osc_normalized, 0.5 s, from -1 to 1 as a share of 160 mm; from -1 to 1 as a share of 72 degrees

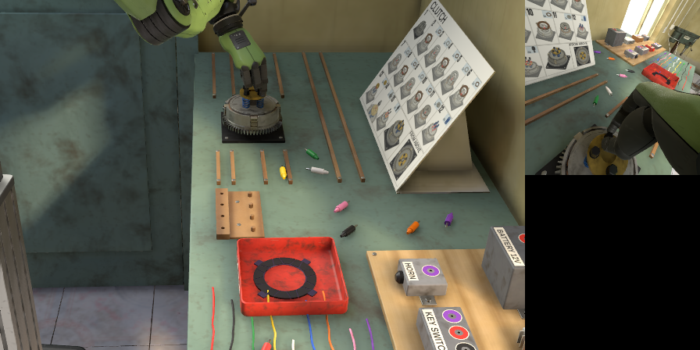R 351 -537 106, 9 -22 -97, -88 -47 3, 0, tips 16 36 124, 16 59 125, 6 44 68, -10 41 60. Base. Camera -1148 -604 814, 85 3 -53, 5 -100 3

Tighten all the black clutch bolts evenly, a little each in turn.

[-0.003, 0.001, 0.002, -0.020, -0.013, -0.064, 1.00, -0.004, 0.025, -0.009, 0.001, -0.029, -0.009, 0.000, 0.000, -0.008, 0.000, 0.006, -0.013, 0.000, 0.000, 0.000]
